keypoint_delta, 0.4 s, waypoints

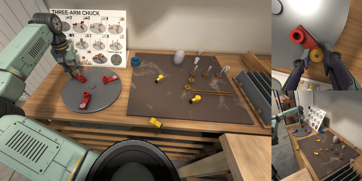R -331 429 475, 0 100 0, -97 0 -24, 27. Camera 1337, 0 78 63, 100 0 0

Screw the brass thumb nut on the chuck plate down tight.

R500500500515500504486500496
